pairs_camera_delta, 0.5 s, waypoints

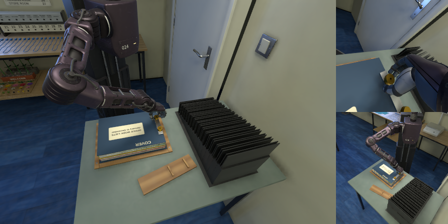R -63 23 803, -6 72 69, 69 -47 55, 29, tips 13 19 104, 18 60 105, 3 60 105, -11 61 102, -23 63 92. Base. Camera 660, 6 -72 -70

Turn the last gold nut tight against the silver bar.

position x=+1 y=+0 z=-1 grip=-10 thumb thumb_x=+0 thumb_y=+6 thumb_z=+0 index index_x=+0 index_y=-2 index_z=+0 middle middle_x=+0 middle_y=-4 middle_z=+0 ring ring_x=+0 ring_y=-9 ring_z=+0 little little_x=+0 little_y=-6 little_z=+0 | base forward=+0 left=+0 turn_left=+0.0
